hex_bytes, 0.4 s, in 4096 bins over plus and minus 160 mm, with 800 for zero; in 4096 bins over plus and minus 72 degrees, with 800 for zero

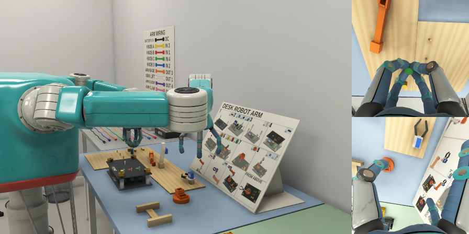R 77 308 1037, 1 100 1, 100 -1 -9, 102, tips 0 -58 124, 96 0 109, 0 58 124, -96 0 109. L -191 389 1402, 0 100 0, -30 0 -95, 9, tips 0 9 122, 12 0 122, 0 -13 122, -10 0 122. Base. Camera 450, 0 19 98, 100 1 0

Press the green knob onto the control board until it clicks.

8008008008008008004DC8008498018008008008007EE7F1800800800A11BBF70380280079BFFF800800800800800800800800800800800800800800800
